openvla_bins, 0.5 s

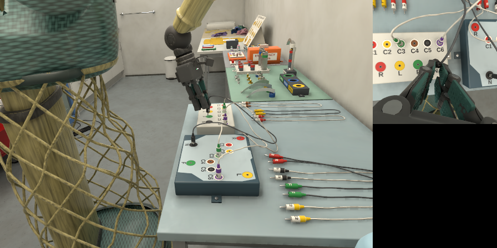R 53 -70 867, 35 90 28, -42 41 -81, 11. Base. Camera 424, -7 -90 -43

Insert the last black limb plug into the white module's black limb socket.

128 136 131 125 132 122 13 128 128 128
